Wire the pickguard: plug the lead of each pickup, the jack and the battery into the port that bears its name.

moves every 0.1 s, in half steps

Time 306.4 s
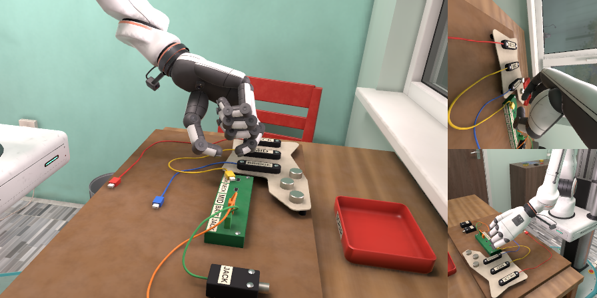C523 R507563399519573434597496523009t525545655i525588657m508562606r486557594l470555585e395440405

R506492500527512513500
R506494497530512510500
R504498499530510507500
R501502499531508506500
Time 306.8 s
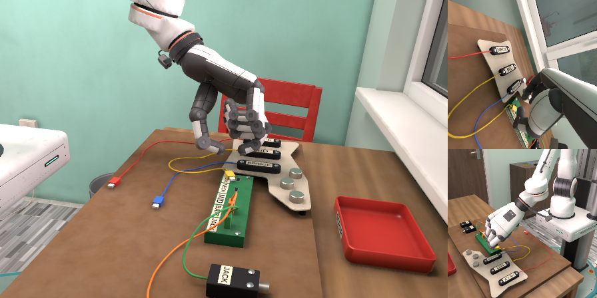C523 R507563400506588453599500514009t525545655i525588657m508562606r486557594l470555585e392440403

R500504497530506505500
R501500496518504502500
R500498497507502499500
hold
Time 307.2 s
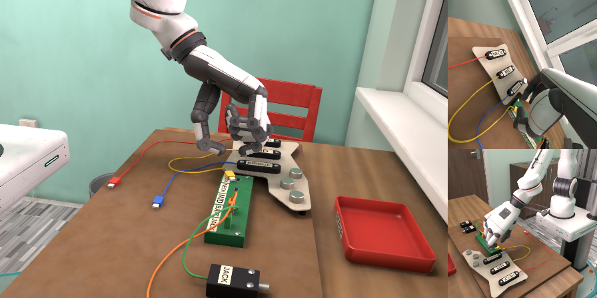C523 R508564400504593463599500511009t525545655i525588657m508562606r486557594l470555585e391439401

hold
B499500500
B490500500
B476500500
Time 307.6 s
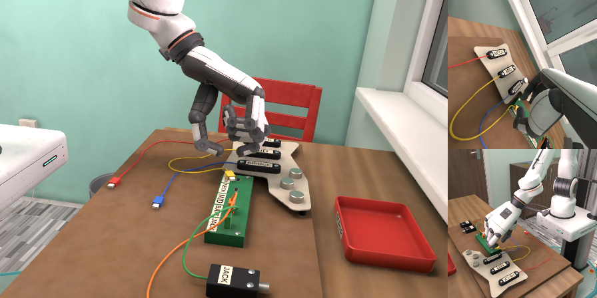C523 R507565400504593463599500511009t525545655i525589657m508562606r486557594l470556585e390439402

B463500500
B461500500
B470500500
B486500500
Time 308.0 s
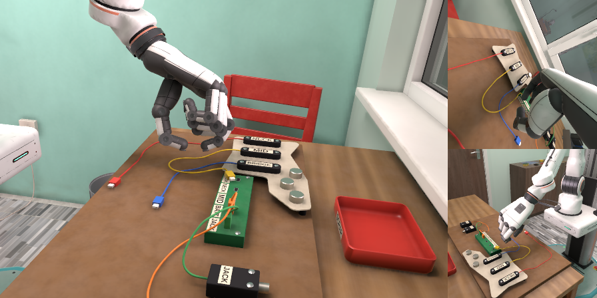C523 R490564403505593463599499511009t525545655i525588657m508562606r486557594l470556585e374439404

hold
hold
hold
hold
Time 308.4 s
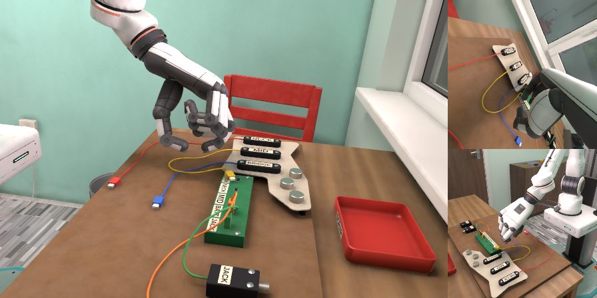C523 R491564403504593463599500511009t525545655i525588657m508562606r486557594l470556585e374439404

hold
R509498497500498500500
R521498496
R531498495501496501500
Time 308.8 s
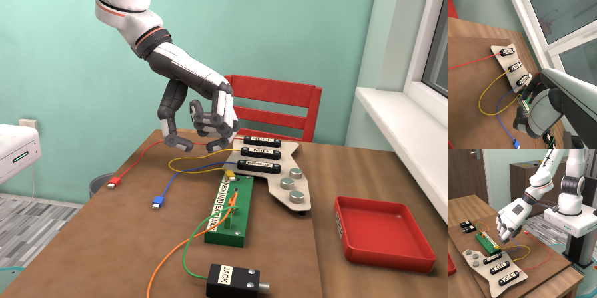C523 R494564402504593463599500513009t525545655i525588657m508562606r486557594l470556585e376440404

R537500495
R541502493501496499500
R541506491501494499500
R537506492501494499500
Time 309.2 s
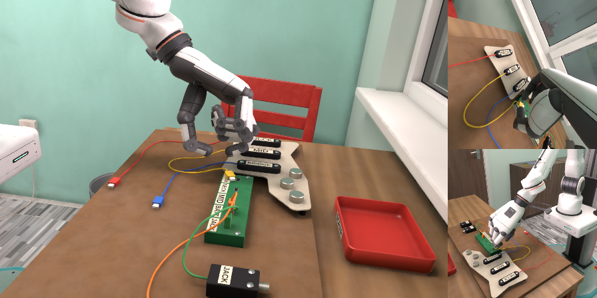C523 R502565401505593464599501516009t525545655i525588657m508562606r486557594l470556585e384441404

R531506492501494499500
R521506493
R514506495500496497500
R507504496
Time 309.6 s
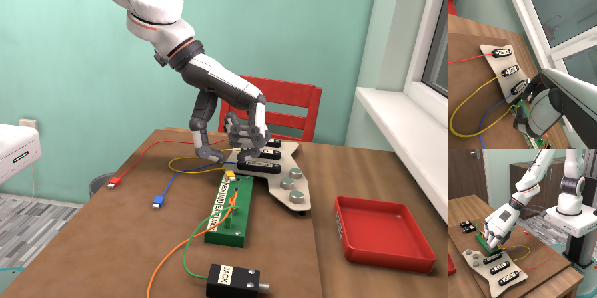C523 R508568400507593464598500520009t525545655i525588657m508562606r486557594l470556585e389443404

hold
hold
hold
hold
hold
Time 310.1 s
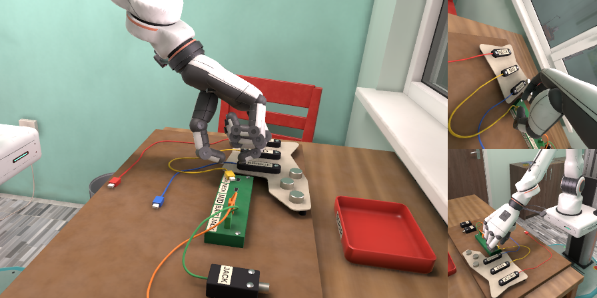C523 R508568400507593465598500520009t525545655i525588657m508562606r486557594l470556585e389443404

R499500496
R497504491501498501500
R497508491
R497506491501498499500
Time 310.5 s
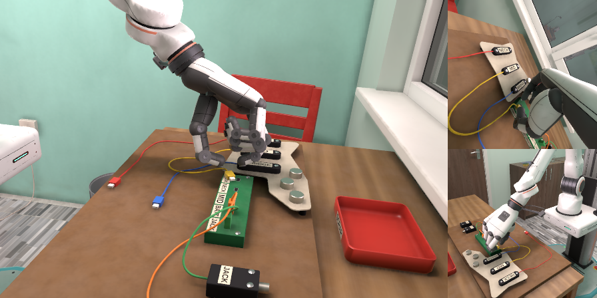C523 R508569398507593465598500521009t525545655i525588657m508562606r486557594l470556585e390443404

R497506491
R497506491
R497506494
R497504497
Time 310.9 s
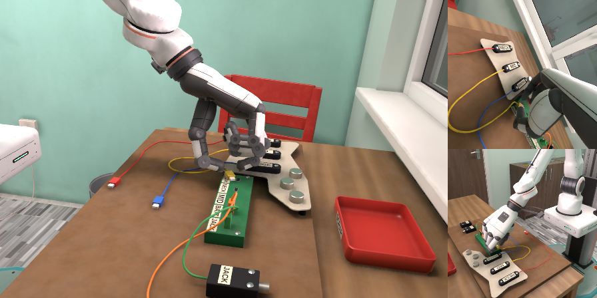C523 R508571397508594465598500521009t525545655i525588657m508562606r486557594l470556585e390443403

R499504499
R499504499
R499504499
R497504500
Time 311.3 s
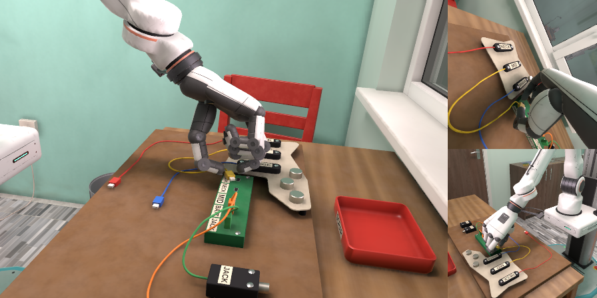C523 R508572397508593465598500521009t525545655i525588657m508562606r486557594l470556585e391444403

R497504500
R500504500500498500500
R500504500
R499504499i499501500
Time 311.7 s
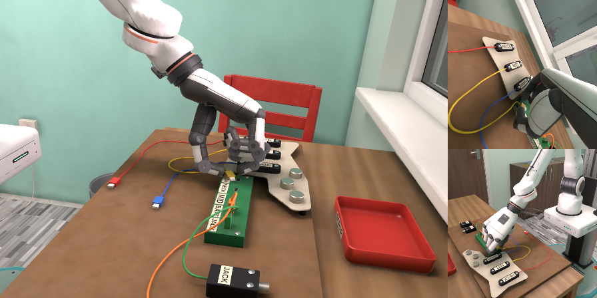C523 R508573397508593465598500522009t525545655i526588656m508562606r486557594l470556585e392444403

R499498499
hold
Ri499502501
Ri500501500
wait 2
R499498496t500503500i500497500
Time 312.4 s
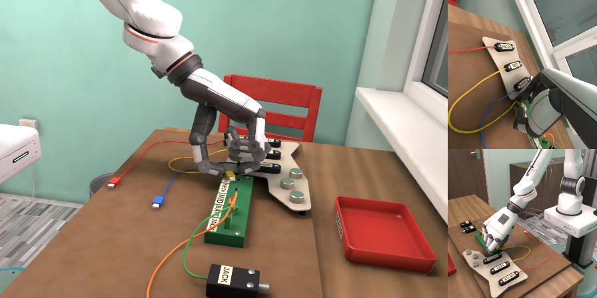C523 R508573397508593465598500522010t525544655i525589656m509562606r486557594l470556585e392444403

R500498494t500505500i500495500
hold
Rt500503500i501495500
Rt500502500i501495500
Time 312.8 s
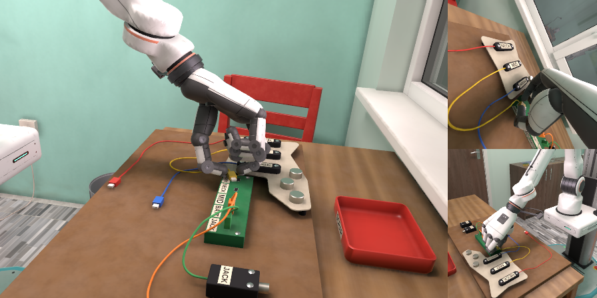C523 R508573396508594465598500522003t525549655i525586656m509561605r486557594l470556585e392444403

Rt500502500
Rt500503500i500496501
Rt500500499i500499500
Rt500503498i500496498m500501497r500500497l500500498
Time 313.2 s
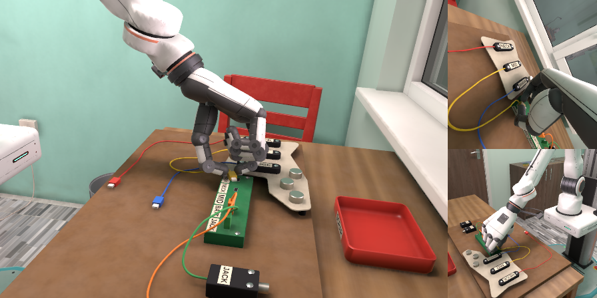C523 R508572396508594465598500522000t524550655i526582657m509561605r486557594l470556585e392444403

Rt501506496i501494496m500499495r500500496l501500496
Rt501507497i501492496m500500495r500500496
Rt501508497i501492497m500500495r500500496l501501496
Rt501505498i501495498m500500495r500500496l501501496
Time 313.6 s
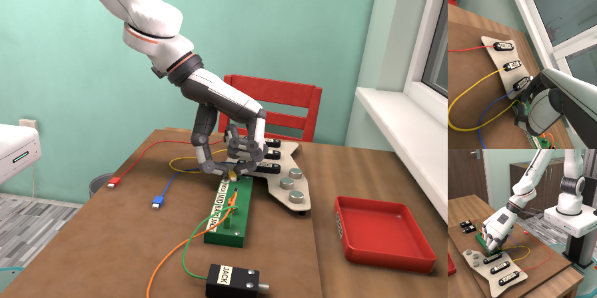C523 R508573396508594465598500522000t524551654i526581656m509562599r486557589l470556580e392444403

Rm500500496r500500496
Rm500500496r500501496l500501497
Rt501506497i501494497m500500496r500501496l500501497
Rt501508497i501493497m500500496r500501496l500501497
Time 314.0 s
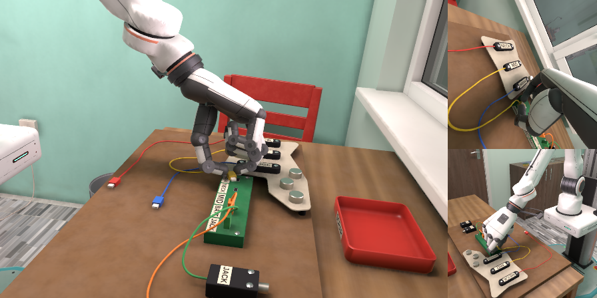C523 R508573396508594465598500522000t525551654i526581656m509562594r486558584l470557576e392444403

R499496499m500501496r499501496l500501497
R499492499i501492497
R500486500t501506498i501494498m500502498r499502498l500501498
R500484500t500503499i500497499m500502498l500501499
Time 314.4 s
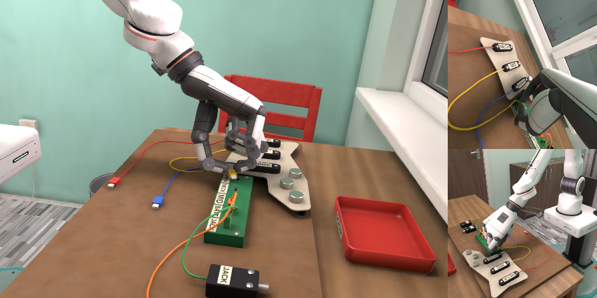C523 R508571396508594465598500522000t525551655i526581657m509563590r486559580l469559573e391444403

R499488499m500501499r500502499
R499494499
Rt501504498i501496498m500500501r500501500
hold
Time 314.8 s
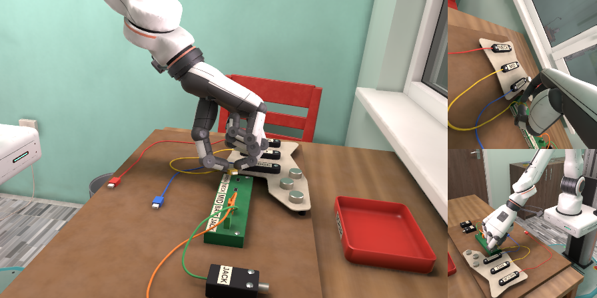C523 R508570396508594465598500522000t524551655i526581657m509564589r486560580l469559572e390443403

hold
R496496496500488497500
R493494493500476494500
R490494493499470493500t500505498i501495498
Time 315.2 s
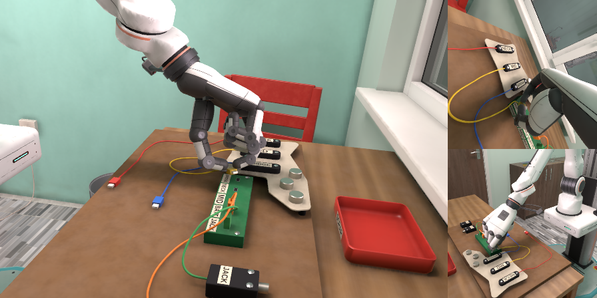C523 R508570396513593466595498531000t525551655i526580657m509564590r486560580l469559572e389443402

R492496491499468493500t500506498i501494497
R492498491500468492500t500507497i501493496
R492498491500470492500t501508497i501492496m500500499
R490498490500470492500t501509496r500501499
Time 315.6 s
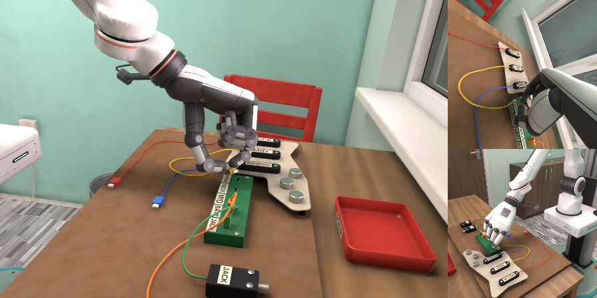C523 R507568394528591470583492555000t524551655i526580657m509564589r486560580l469559572e386442400

R492498491500470492500t501510496i501491496
R492500491501470496500
R493500490501468499500i502491495
R493502490503468500500
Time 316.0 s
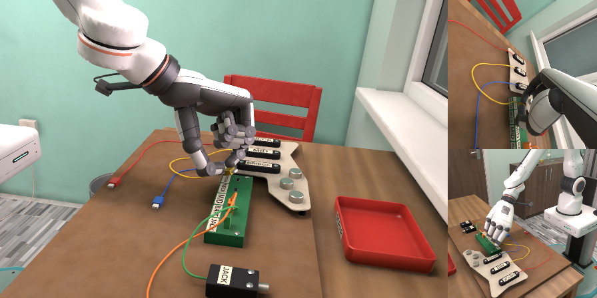C523 R506568392538590478567490574000t524551655i526580657m509564589r486561579l469559572e387442396

R493502490501468501500
R494500489500470503500
R494502489500470506500
R496502490498468507500
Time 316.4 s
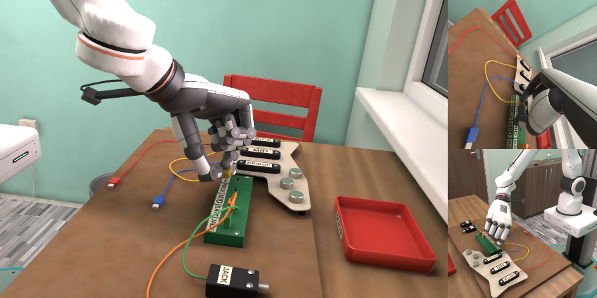C523 R506569391541590486550491586000t524551655i526580657m509564589r486561579l469559572e392444393

R497502491498468507500
R497502491498470507500
R497502491496470507500
R497502491494470508500
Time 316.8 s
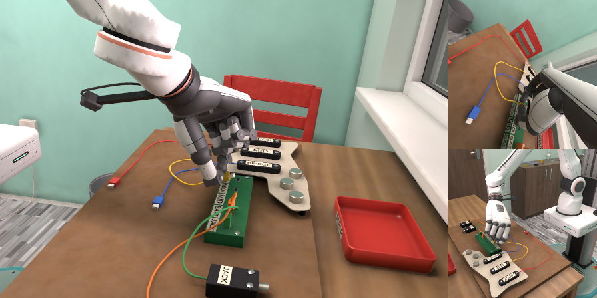C523 R505570389538592494525496597000t524551655i526580657m509564589r486561579l469559572e398447389

R497500491493472510500
R499500496496484507500
hold
Rt501508496i501493496
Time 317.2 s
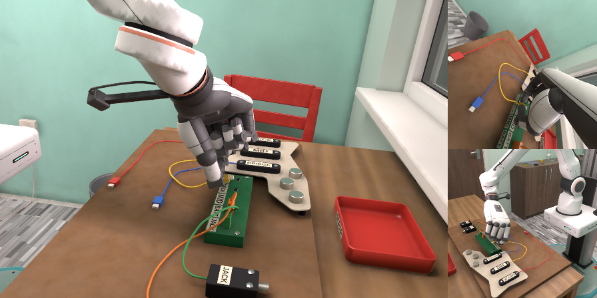C523 R505570389535594495515499599000t524551655i526580657m509564589r486561579l469559572e402449387

Rt501506497i501495498
Rt501505497i500496498
R499500499m500500501r499500500
R501504499
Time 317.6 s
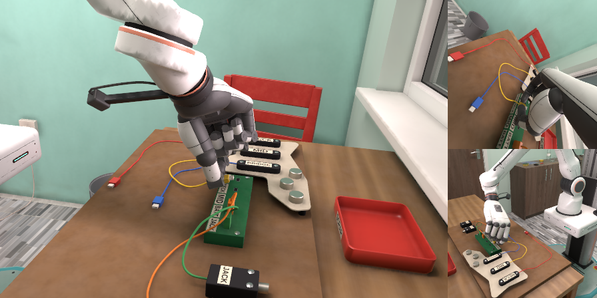C523 R505571389535594495515499599000t525551655i526580657m509564589r486561580l469559572e402449387

R500508500l501500501
R499508501
R497506500
R497506500
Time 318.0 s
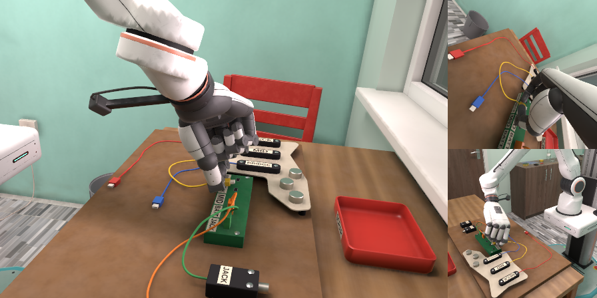C523 R505572389535594495515499599000t524551655i526581657m509564590r485561580l469559573e403450387

R497498500i501494497
Rt501506498
Rl500500499
Rm500500499
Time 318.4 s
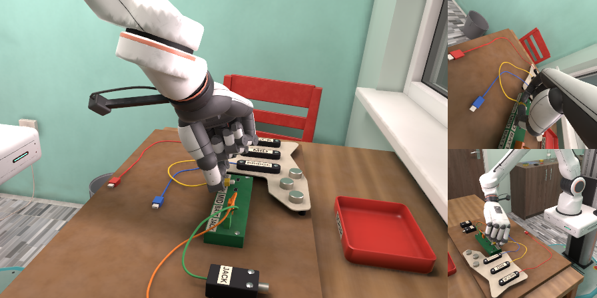C523 R505572389535594495515499599000t524551655i526581657m509564590r485561580l469559573e403450387

hold
hold
Rt501504498i501495497
R499500499m500500501l501500500
Rl501500501
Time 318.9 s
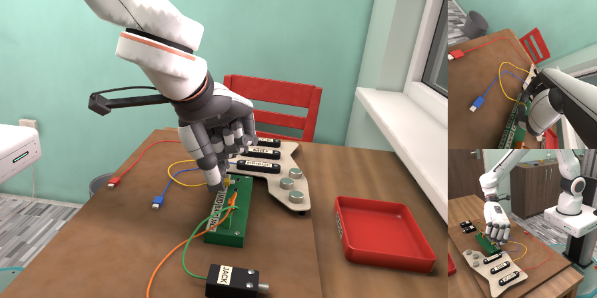C523 R505572389535594495515499599000t525551655i526580657m509564589r485561580l468559572e403450387

Ri501496498
Rt500505498i501495497
Rt500506498i501494497l501500500
Rt500505498i501495498
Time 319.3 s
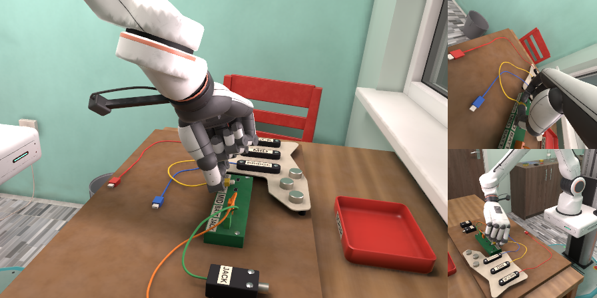C523 R505572389535594495515499599000t525551655i526581656m509564590r485561580l469559573e403450387

Rt500502499i500498499l501500500
Rt500499500i500501500l500500501
Rt500498500l499500500
Rt500497500i500502500l500500501
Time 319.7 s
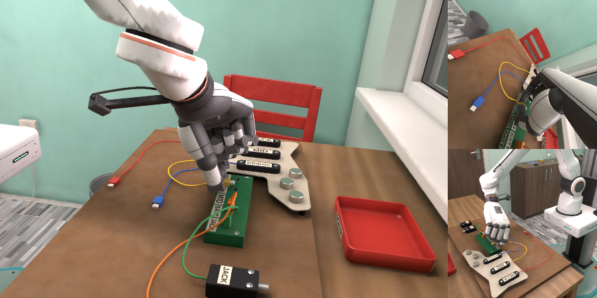C523 R505572389535594495515499599000t524551654i526581657m509564590r485561580l468559573e403450387

Rt501497500i500503500l501500500
Rt500496500i499505500m500499502r500499502l501499502
R499498501t500498500m500499508r500498506l501498505
Rm500498510r500499504l501497507
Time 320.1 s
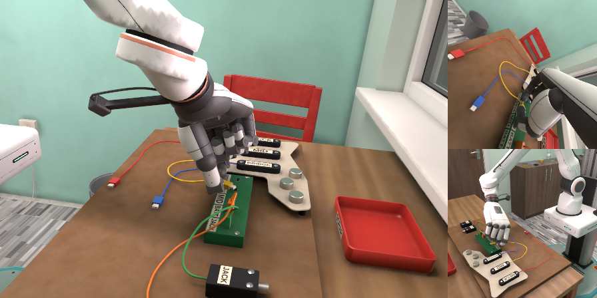C523 R505572389535594495515499599007t525547655i525586657m509563593r485560582l468558575e403450387

Rm500499510r500498509l501499505
Rm500499507l500501504
Rm500500503r500499506l501500502
Rm500500503r500500503l501500502
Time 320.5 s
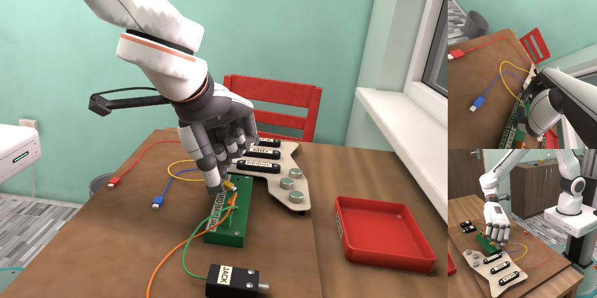C523 R505572389535594495515499599006t525546655i525587657m509561603r485558591l469557581e403450387

Rr500500502
Rr500499502l501499502
Rm500501501
hold
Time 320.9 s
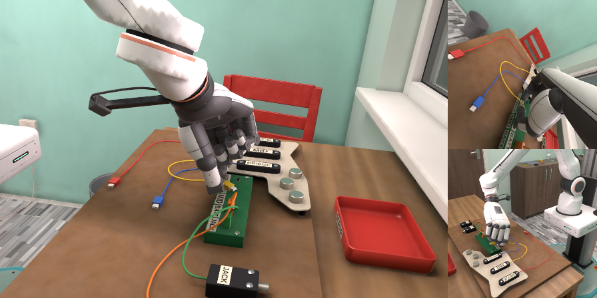C523 R505572389535594495515499599006t525546655i525587657m509561605r486557594l470556583e403450387

Rl501499501
hold
Rt500498500i500502500
R499490499
R500484500499506499500
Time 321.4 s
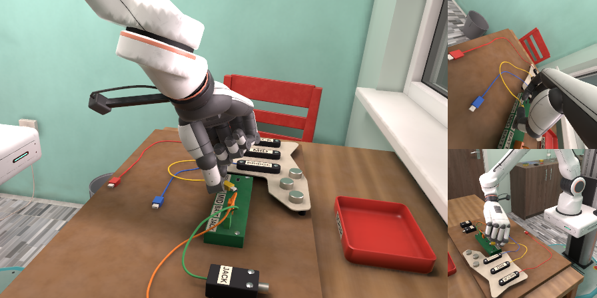C523 R505571388535593495516499599009t524545655i525589657m509562605r486557594l470555584e403450387

R503484500499516499500
R503488500500526500500
R503490500500530500500
R504494501500532500500
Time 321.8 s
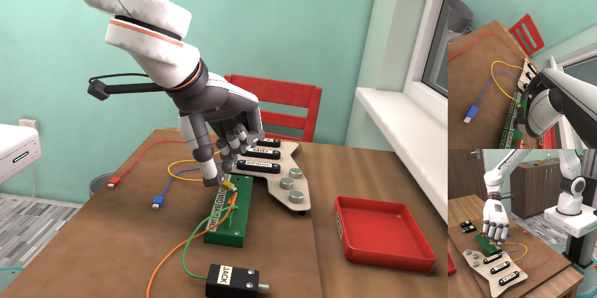C523 R506569388534594489532500595010t524545655i525589657m509562605r486557594l470555584e398447390

R504496501500532500500
R504498499499530499500
R503500500499530499500
R503504500500530500500
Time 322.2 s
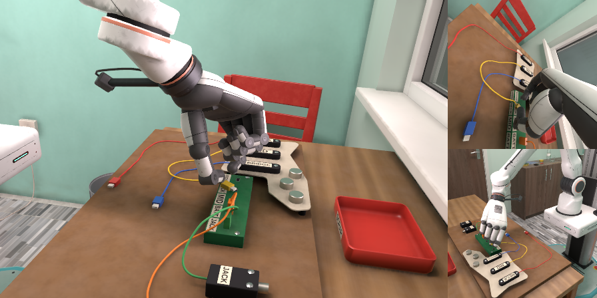C523 R507569388529594481557499582010t524545655i525589657m509562605r486557594l470555584e394445393

R503504500499528499500
R500506500499522499500
R499502499499512499500
hold
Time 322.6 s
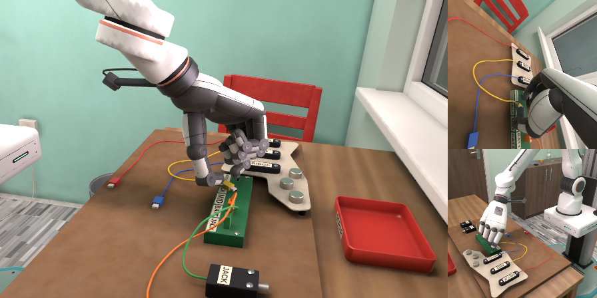C523 R508570387526594476568500574010t524545655i525589657m509562605r486557594l470555584e393444394

R499498501
R499498501500500500500
hold
hold
hold
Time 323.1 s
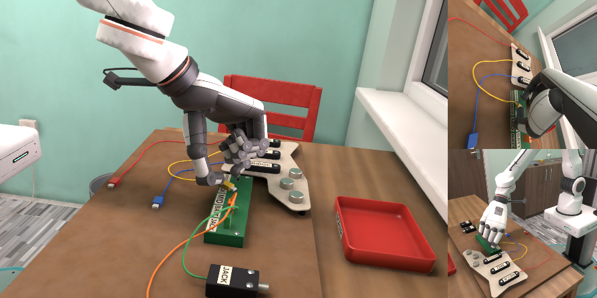C523 R508570388526594476568500574010t524545655i525589657m509562605r486557594l470555584e392444394

R499502499
R499506499
R499506501
R499504501
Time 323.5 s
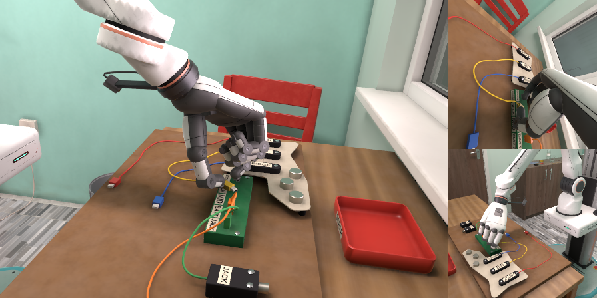C523 R508572388526594476568500574010t524545655i525589657m509562605r486557594l470555584e393445394

R497504500
R499504499
R499504499
R499504499
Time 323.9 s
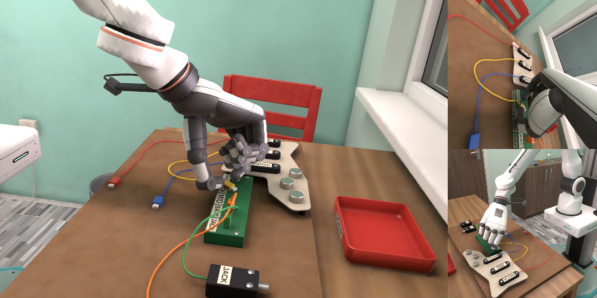C523 R508573388526594476568500574009t524545655i525589656m509562605r486557594l470555584e394445394

R497506500
R497498500
hold
hold
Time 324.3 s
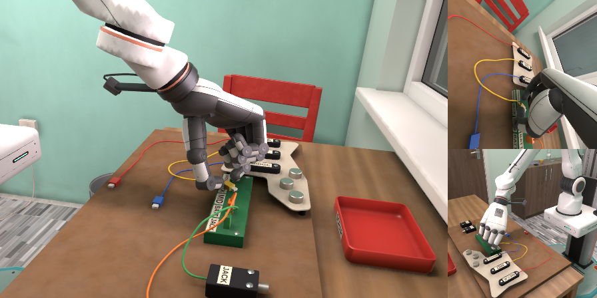C523 R508572388526594476568500574010t524545655i525589657m509562605r486557594l470555584e394445394

hold
hold
hold
hold
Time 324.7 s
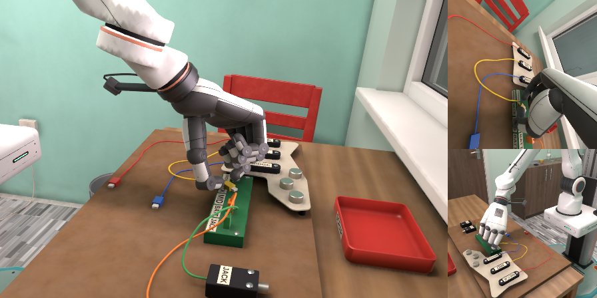C523 R508572388526594476568500574010t524545655i525589657m509562605r486557594l470555584e394445394

R499498499
Ri499500500
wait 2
R501498499t500505500i501495500
R503498497
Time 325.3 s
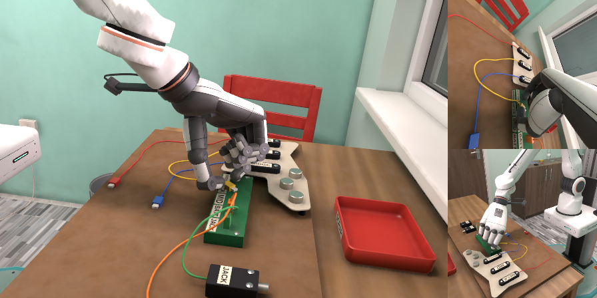C523 R508572387526594476568500574006t525547655i525587657m509562605r486557594l470555584e394445394

R501498496i501495500
R501498496t500503500i500495500
Ri500495500
Rt500503500i500495500
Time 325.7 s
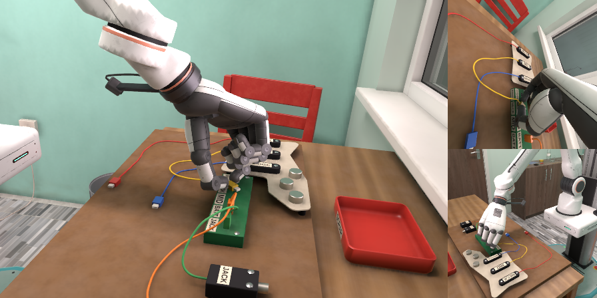C523 R509572387526594476568500574001t524550655i526582657m509562605r486557594l470555584e394445394

Rt500500499i500499499
Rt501503498i501496498m500500498r500501497l500501498
Rt501506496i501494496m500499495r500500496l501500496
Rt501507497i501493497r500500496l501501496
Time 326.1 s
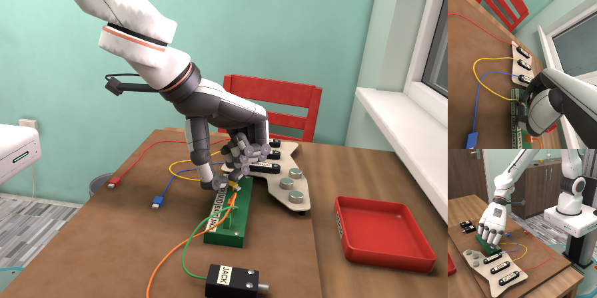C523 R508572387526594476568500574000t524550654i526580656m509562602r486557591l470556581e394445394

Rt501508497i501493497m500500495r500500496l501501496
Rm500500495r500500496l501501496
Rr500501496
Rm500500496r500501496l500501497
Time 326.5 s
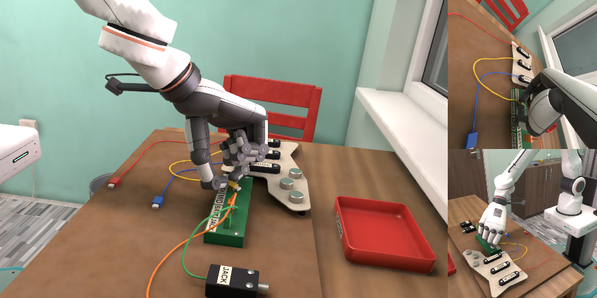C523 R508572387526594476568500574000t524550654i526580656m509561596r486557586l470557577e394445394

Rt501507497i501494497m500500496r500501496l500501497
Rm500500496r500501496l500501497
R499496499m500501496r500501496l500501497
R499490501500496500500r500501497
